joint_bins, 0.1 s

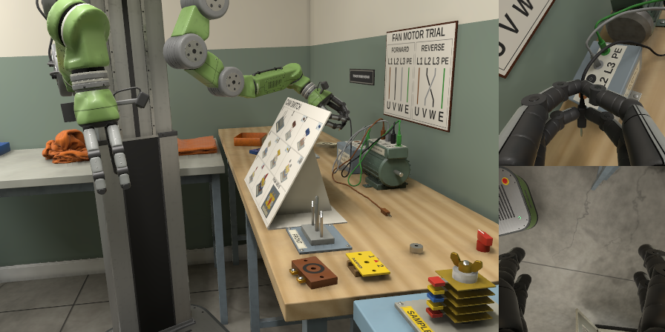R joints 10 -3 71 43 132 137 131, 554 -259 195, 8 6 -100, 98 -20 7, 126, tips 18 -74 147, 18 74 147, -18 74 147, -18 -74 147. L joints 96 -29 72 54 76 -94 12, 214 653 160, 68 36 -64, 5 -89 -45, 0, tips 18 3 146, 18 -5 147, -18 -10 145, -18 11 145. Torso joints 825. Base. Camera 1288 -440 381, -82 52 -24, 55 84 -4

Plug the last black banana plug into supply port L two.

128 128 128 128 128 128 128 255 128 128 128 128 128 128 128 128 128 128 128 128 129 127 122 127 142 138 123 0 128 128 128 128 128 128 128 128 128 128 128 128 128 128 128 128
